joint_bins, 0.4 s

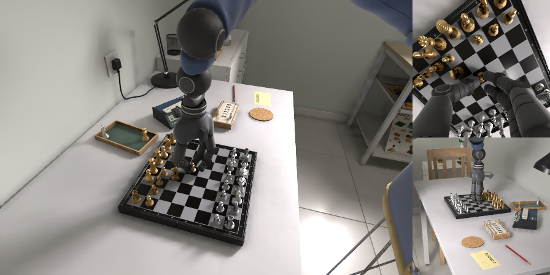R joints 113 30 -120 121 -65 8 -62, 634 -107 50, 0 0 -100, -50 -86 0, 6, tips 0 -13 177, 15 14 179, -15 17 178. Torso joints 538. Camera 442 338 532, 26 -74 -62, -93 -36 4

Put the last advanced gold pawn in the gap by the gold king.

133 127 129 117 126 139 127 8 128 127 128 128 128 128 128 128 128 127
